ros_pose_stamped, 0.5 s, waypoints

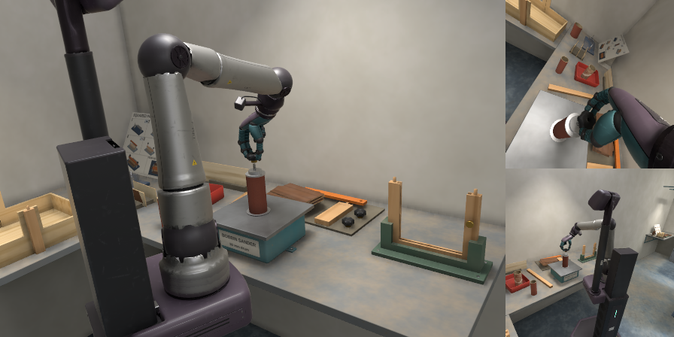R 367 276 1079, 0 0 -100, -12 99 0, 31, tips 15 23 124, 23 70 125, 6 67 126, -10 42 56, -22 42 51. Base. Camera -180 -762 1427, 44 84 -32, 87 -49 -9
pose: {position: {x: 0.3672, y: 0.2761, z: 1.0789}, orientation: {x: 0.059, y: -0.998, z: -0.001, w: 0.001}}
gripper: {position: 0.0307}
thumb: {thumb_x: 0.0154, thumb_y: 0.0228, thumb_z: 0.1243}
index: {index_x: 0.0233, index_y: 0.0699, index_z: 0.1246}
middle: {middle_x: 0.0057, middle_y: 0.0670, middle_z: 0.1256}
ring: {ring_x: -0.0098, ring_y: 0.0425, ring_z: 0.0558}
little: {little_x: -0.0219, little_y: 0.0420, little_z: 0.0506}
base: {forward: 0.0000, left: 0.0000, turn_left: 0.000}

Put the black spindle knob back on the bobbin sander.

pose: {position: {x: 0.3669, y: 0.2753, z: 1.0683}, orientation: {x: 0.059, y: -0.998, z: 0.000, w: 0.001}}
gripper: {position: 0.0152}
thumb: {thumb_x: 0.0144, thumb_y: 0.0378, thumb_z: 0.1203}
index: {index_x: 0.0228, index_y: 0.0655, index_z: 0.1239}
middle: {middle_x: 0.0056, middle_y: 0.0560, middle_z: 0.1216}
ring: {ring_x: -0.0100, ring_y: 0.0420, ring_z: 0.0563}
little: {little_x: -0.0216, little_y: 0.0420, little_z: 0.0505}
base: {forward: 0.0001, left: 0.0000, turn_left: 0.000}
